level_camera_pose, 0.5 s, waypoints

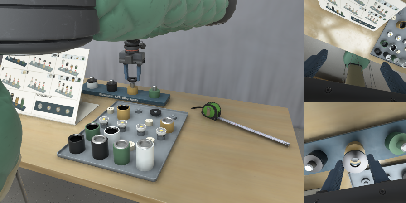R -86 408 1126, 0 100 0, 95 0 -32, 49. L -439 28 851, 0 100 0, 99 0 -16, 110. Camera 511, 1 43 90, 100 -1 0
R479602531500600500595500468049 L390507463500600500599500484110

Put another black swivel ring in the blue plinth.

R478607532500600500595500468038
